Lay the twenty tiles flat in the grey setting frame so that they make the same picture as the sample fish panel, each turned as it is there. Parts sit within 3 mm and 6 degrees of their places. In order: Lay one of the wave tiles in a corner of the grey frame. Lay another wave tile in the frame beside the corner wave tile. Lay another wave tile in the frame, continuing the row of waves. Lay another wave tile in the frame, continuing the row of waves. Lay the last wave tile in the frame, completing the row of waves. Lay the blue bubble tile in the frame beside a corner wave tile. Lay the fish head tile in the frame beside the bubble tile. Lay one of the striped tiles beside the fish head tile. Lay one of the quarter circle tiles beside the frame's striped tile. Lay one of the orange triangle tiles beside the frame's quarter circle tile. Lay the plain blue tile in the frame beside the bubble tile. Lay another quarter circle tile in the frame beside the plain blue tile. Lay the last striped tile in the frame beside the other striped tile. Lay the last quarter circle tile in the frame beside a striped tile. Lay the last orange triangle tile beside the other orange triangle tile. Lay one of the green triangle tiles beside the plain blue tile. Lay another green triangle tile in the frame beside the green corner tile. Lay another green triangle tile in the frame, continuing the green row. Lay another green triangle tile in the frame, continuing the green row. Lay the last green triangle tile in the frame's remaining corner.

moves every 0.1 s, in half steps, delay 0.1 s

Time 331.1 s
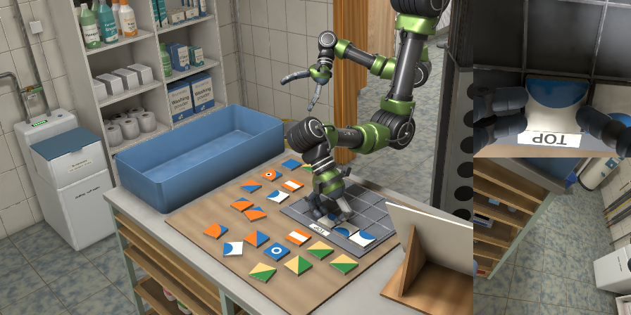C529 R542680703420550467441443556126t500425646i512574647m488574647e650665693 L541694517501600499561499421036t500527629i512474631m488474631e597664579

L502498500t500494498i500505498m500505498
L502496500t500498499i500502499m500502499
L502494500t500501500i500499500m500499500
L502490500t500502500i500498500m500498500
L502486502t500504500i500496500m500496500
L502482502t500510506i500490506m500490506
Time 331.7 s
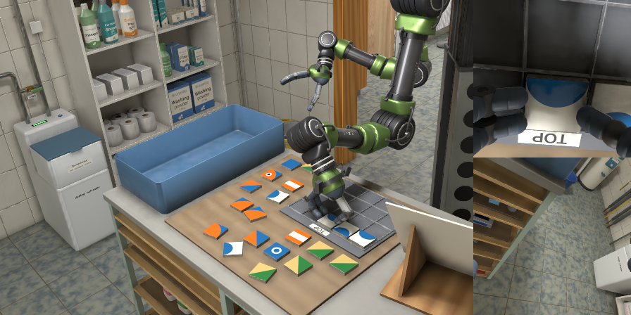C529 R542680703420550467441443556126t500425646i512574647m488574647e650665693 L541694517501600499561499421037t500528629i512473631m488473631e597664579

Lt500509508i500492507m500492507
L502492500t500508508i500493507m500493507
Li500495504m500495504
Lt500502502
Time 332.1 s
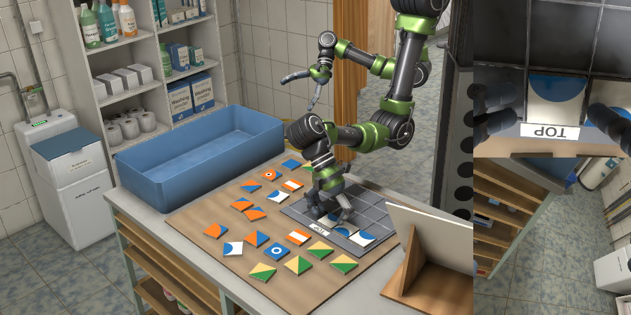C529 R542680703420550467441443556126t500425646i512574647m488574647e650665693 L541692517501600499561499421057t500538637i512464638m488464638e596664579

Lt500501501
R502498500 L504496500
R502488500e500490500 L502488500e500490500
R502472500e500474500 L502472500e500474500
R502454500e498458500 L502454502e498458500
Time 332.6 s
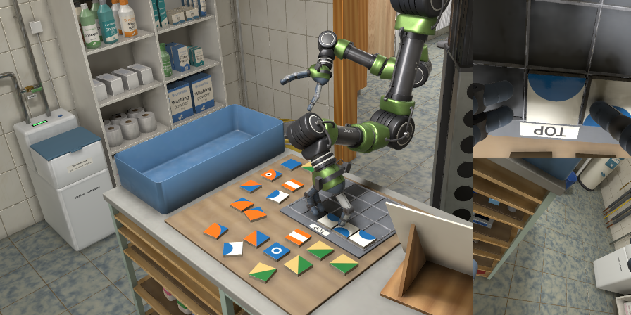C529 R542680703420550467441443556126t500425646i512574647m488574647e650665693 L541691517501600499561499421062t500540639i512461640m488461640e596663579

R502444502e498450502 L502444502e498450500
R504446502e498448500 L504444502e500448500
R504456502e500452500 L502456500e500452502
Re502468498 L502474500
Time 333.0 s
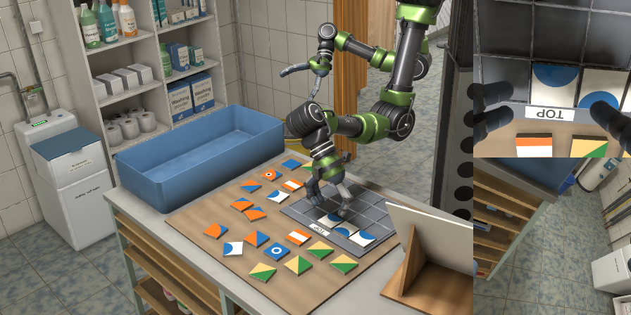C529 R542671703420550467441442556126t500425646i512574647m488574647e650657693 L541682517501600499561499421062t500540639i512461640m488461640e596656579

R502490500
hold
hold
hold
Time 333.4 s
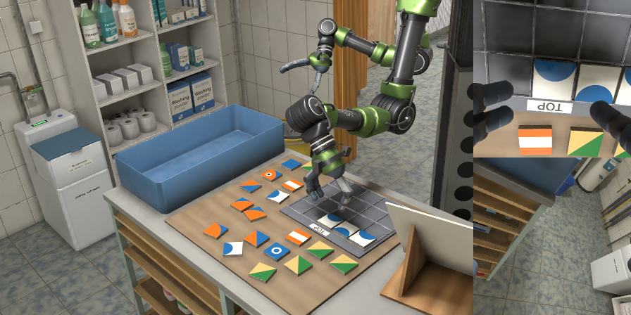C529 R542668703420551467441443556126t500425646i512574647m488574647e650653693 L541680517501600499561499421062t500540639i512461640m488461640e596652579

hold
L494502513498514500500
L480508528498530500500
L459516553500556500500
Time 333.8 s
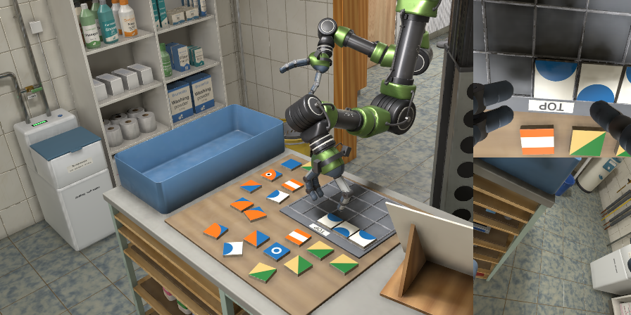C529 R542668703420550467441442556126t500425646i512574647m488574647e650653693 L540680518501600499558498418062t500540639i512461640m488461640e596652579

L443520572500576500500
L431518588500594500500
L424510597500604502500
L419508601500610502500
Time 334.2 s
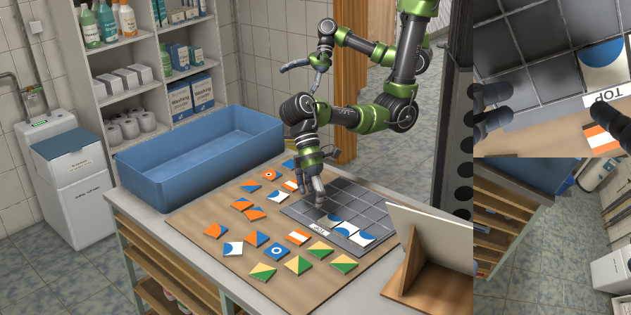C529 R542668703420550467441443556126t500425646i512574647m488574647e650653693 L530683530501600498516498401062t500540639i512461640m488461640e600653584

L419510601502610502500
L426520592502602502500
L436528579502588502500
L454536559502566502500
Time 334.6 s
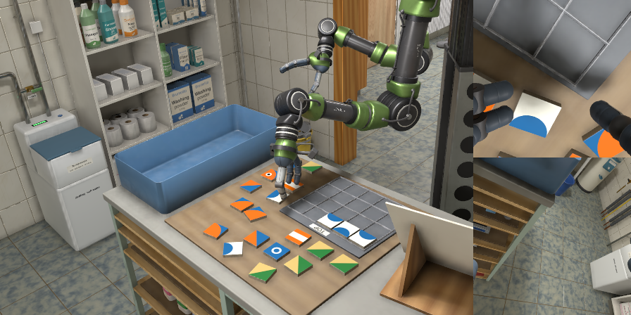C529 R542668703420550467441443556126t500425646i512574647m488574647e650653693 L516686547500600498453498412062t500540639i512461640m488461640e603654589

L469538541502544502500
L485528522502524502500
hold
hold
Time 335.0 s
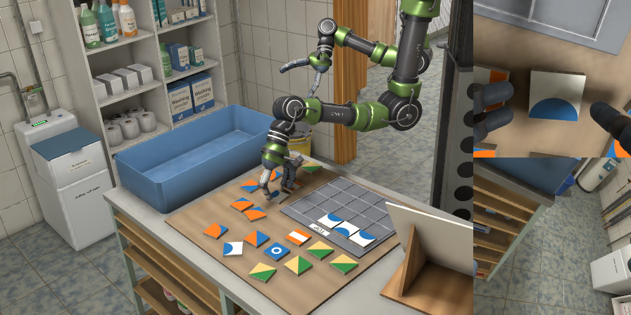C529 R542668703420550467441443556126t500425646i512574647m488574647e650653693 L510692554500600499432499427062t500540639i512461640m488461640e604654590

hold
hold
L502514496t500492491i500509491m500509491
L503528494t500488491i500512491m500512491
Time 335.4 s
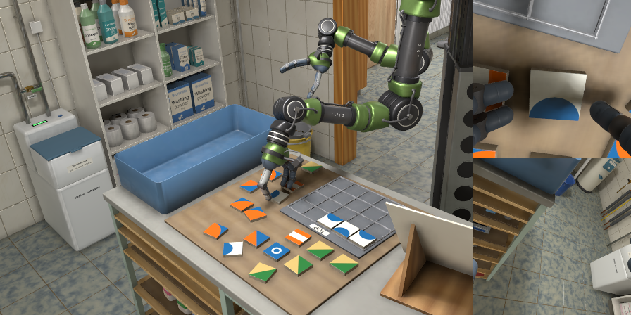C529 R542668703420550467441443556126t500425646i512574647m488574647e650653693 L510692554499600499432498427061t500540639i512461639m488461639e605654590

L503528494t500489492i500511493m500511493
Lt500491497i500509498m500509498
L502504498t500493499i500506499m500506499
L502500500i500501499m500501499
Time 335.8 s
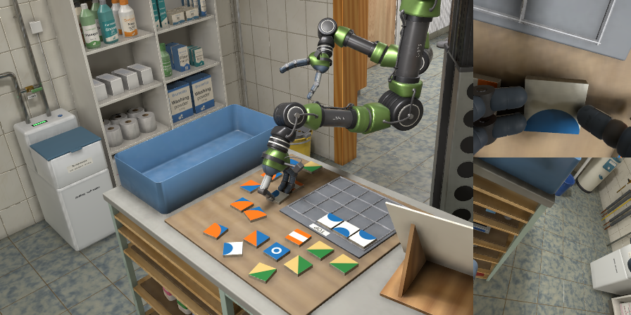C529 R542668703420550467441443556126t500425646i512574647m488574647e650653693 L510696553499600499432498427036t500527630i512474631m488474631e605654590

L502498500t500498499i500502499m500502499
L502492500t500495497i500504498m500504498
L502484500i500505498m500505498
L502474498500496500500t500494497i500506498m500506498
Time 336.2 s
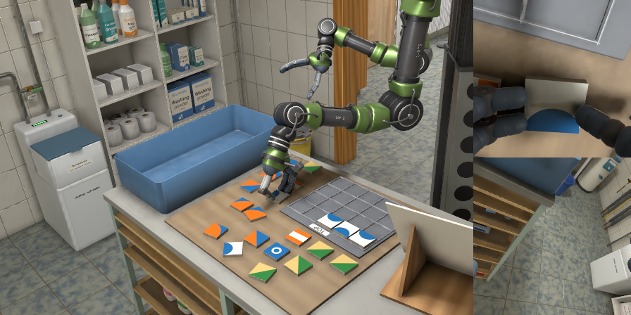C529 R542668703420550467441443556126t500425646i512574647m488574647e650653693 L510695553499600499432498427036t500526630i512474631m488474631e605654590

L509466491500486500500t500493497
L518462482500470500500t500492497i500507498m500507498
L532464466500446500500t500492496
L546470451500424500500
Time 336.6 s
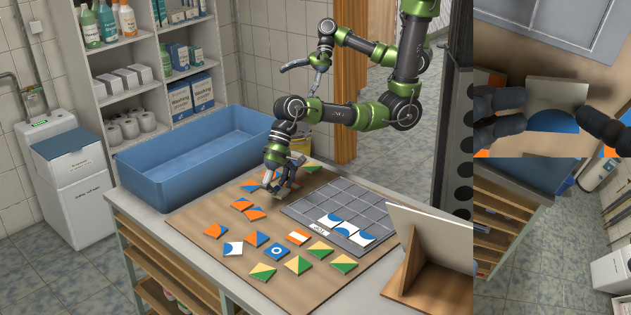C529 R542668703420550467441443556126t500425646i512574647m488574647e650653693 L512690551499600499440498420036t500527630i512474631m488474631e604654589

L556478440500406500500
L563486433498394498500
L565494431498390498500
L563502431498390498500
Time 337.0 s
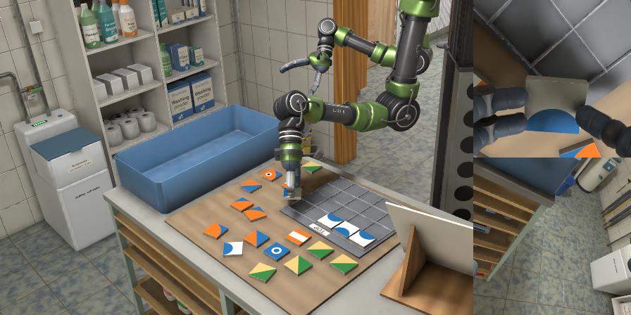C529 R542668703420550467441443556126t500425646i512574647m488574647e650653693 L521686541499600499492499400036t500527629i512474631m488474631e602654588

L558510437500398498500
L551518444500412498500
L539522458500434498500
L528522471498456498500
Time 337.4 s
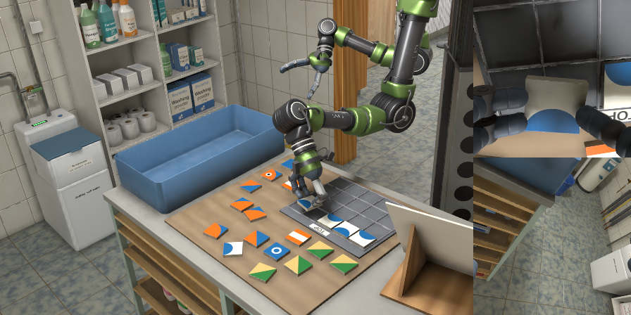C529 R542668703420550467441443556126t500425646i512574647m488574647e650653693 L531689530500600499549499413036t500527629i512474631m488474631e598653584

L516514486498476498500
hold
hold
hold
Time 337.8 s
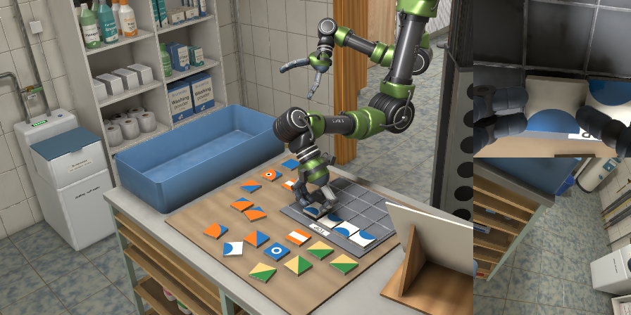C529 R542668703420550467441443556126t500425646i512574647m488574647e650653693 L533691527502600499561498421036t500527629i512474631m488474631e596652582

L501506504
L500514504500502502500
L501518504
L502516502
hold
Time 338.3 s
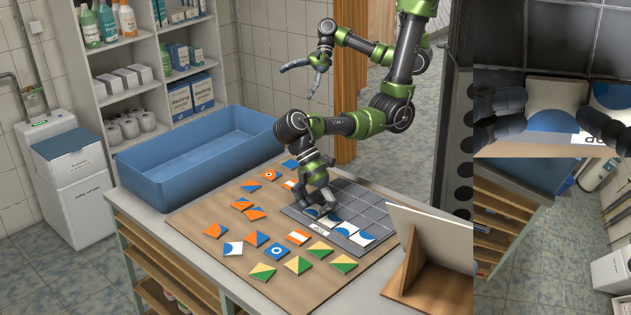C529 R542668703420550467441443556126t500425646i512574647m488574647e650653693 L533693528501600498561498421036t500527629i512474631m488474631e597652583

hold
hold
Lt500496499i500503499m500503499
L502496500t500499500i500500501m500500501
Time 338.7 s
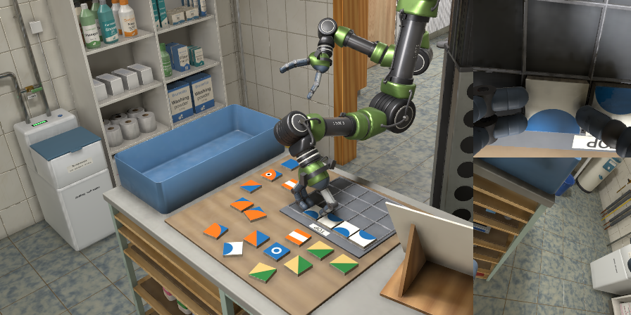C529 R542668703420550467441443556126t500425646i512574647m488574647e650653693 L533694528501600498561498421036t500527629i512474631m488474631e597652583

L502494500t500502500i500498500m500498500
L502492500t500503500i500497500m500497500
L502486502t500506500i500494499m500494499
L498480500500502500500t500511509i500489508m500489508
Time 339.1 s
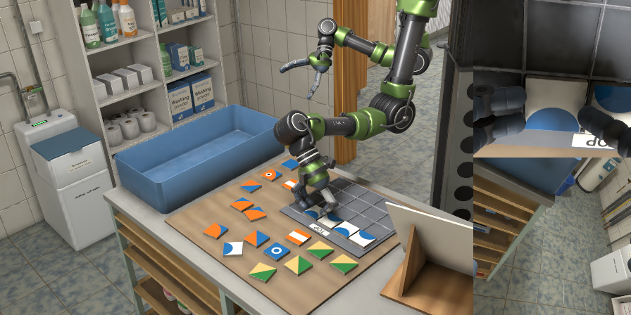C529 R542668703420550467441443556126t500425646i512574647m488574647e650653693 L533693528501600499561498421040t500529630i512472631m488472631e597652583

L487466494500506500500t500510509
L470456484500512500500t500507507i500493507m500493507
L443454471500522500500
L417460456500530500500
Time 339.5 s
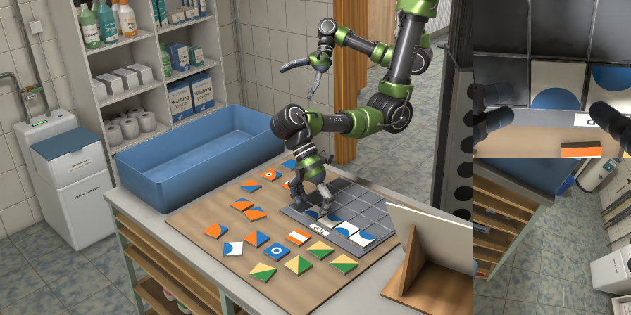C529 R542668703420550467441442556126t500425646i512574647m488574647e650653693 L530688526501600498557498418062t500540638i512461639m488461639e595652582

L396472445500538500500
L386480440500542500500
L383490439500544500500
L381494439500544502500
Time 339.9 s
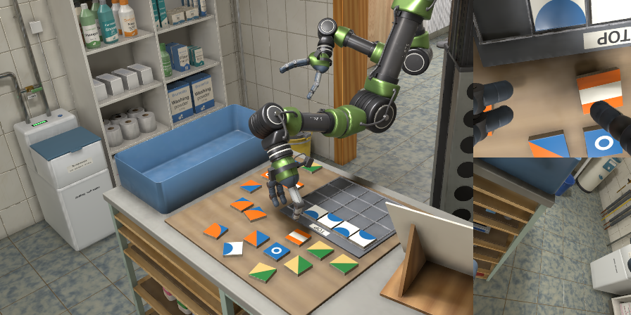C529 R542668703420550467441443556126t500425646i512574647m488574647e650653693 L512683517502600499537498407063t500540639i512461640m488461640e581646574

L381502439500544502500
L383508439498544504500
L392520444498542504500
L407530452498536504500
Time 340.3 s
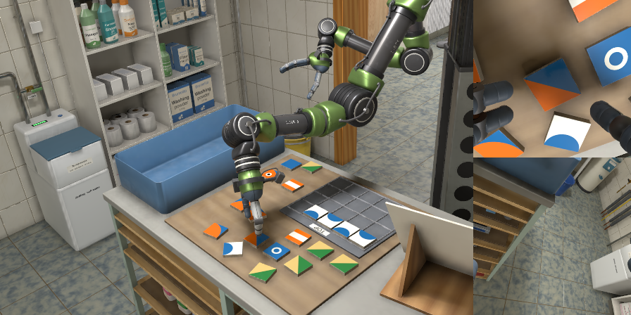C529 R542668703420550467441443556126t500425646i512574647m488574647e650653693 L491684506501600499512499401063t500540639i512461640m488461640e566636566

L432538465500526502500
L455538476500518502500
L477526487
L493512495
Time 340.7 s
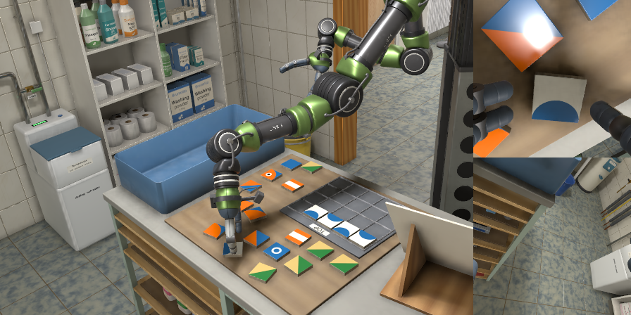C529 R542668703420550467441443556126t500425646i512574647m488574647e650653693 L478691500501600499496499400063t500540639i512461640m488461640e555625560

L502502500
hold
hold
L502514498t500495494i500505494m500505494
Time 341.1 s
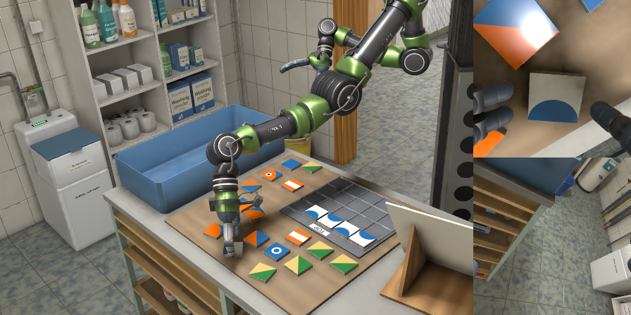C529 R542668703420550467441442556126t500425646i512574647m488574647e651653693 L478692499500600498495498400063t500540639i512461640m488461640e554623559

L502528496t500488491i500512491m500512491
L504526497t500488492i500512492m500512492
L504514500t500490496i500510496m500510496
L504502502t500493498i500507498m500507498
